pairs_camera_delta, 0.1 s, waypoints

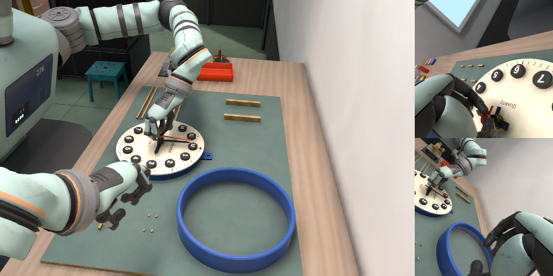R -103 95 449, 15 61 78, 55 -70 45, 13, tips 15 21 91, 14 57 92, 5 36 62. L -112 -2 769, -4 81 59, 62 -45 65, 2, tips 14 -28 90, 16 -47 92, 6 -37 53. Base. Camera 520, 3 -80 -60

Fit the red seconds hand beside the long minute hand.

R: position x=+0 y=+0 z=+0 rotation rx=+0.0 ry=+0.3 rz=+0.0 grip=+1 thumb thumb_x=+0 thumb_y=+0 thumb_z=+0 index index_x=+0 index_y=+0 index_z=+0 middle middle_x=+0 middle_y=+0 middle_z=+0 | L: position x=+0 y=+0 z=+0 grip=-2 thumb thumb_x=+0 thumb_y=-4 thumb_z=-1 index index_x=+1 index_y=+5 index_z=-3 middle middle_x=+0 middle_y=+0 middle_z=+1 | base forward=+0 left=+0 turn_left=-0.1
